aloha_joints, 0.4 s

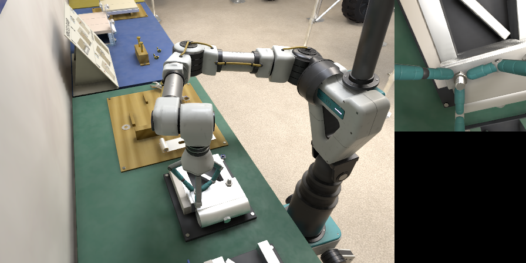R joints 105 20 -87 93 -86 95 116, 519 46 42, 0 0 -100, -73 68 0, 21, tips 0 -17 167, 14 9 167, -15 8 167. Torso joints 212. Base. Camera 658 509 730, -21 -72 -66, -96 28 0
[1.835, 0.342, -1.518, 1.617, -1.495, 1.649, 2.030, 0.12, 0.000, -0.017, 0.167, 0.014, 0.009, 0.167, -0.015, 0.008, 0.167, 0.212, 0.000, 0.000, 0.000]

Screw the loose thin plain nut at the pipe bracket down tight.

[1.810, 0.344, -1.488, 1.618, -1.513, 1.669, 0.940, 0.14, 0.000, -0.018, 0.167, 0.016, 0.010, 0.167, -0.016, 0.009, 0.167, 0.212, 0.000, 0.000, 0.000]
